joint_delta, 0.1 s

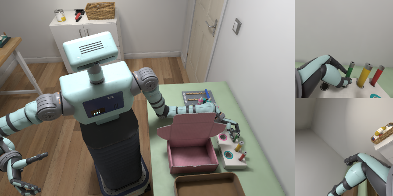R joints -1 79 32 136 85 -26 120, 414 -244 1268, 29 95 10, 96 -29 -2, 81, tips 13 -10 103, 18 89 104, 3 90 105. L joints 7 14 61 98 63 -59 47, 396 625 882, 86 -22 -46, -27 -96 -4, 7, tips 13 -26 105, 13 -54 106, 5 -37 56. Torso joints 249. Base. Camera 751 -40 1804, -65 26 -72, 39 92 -2

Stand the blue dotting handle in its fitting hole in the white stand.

L500500500500500500500520t500515499i500485499m500499503 B500500500
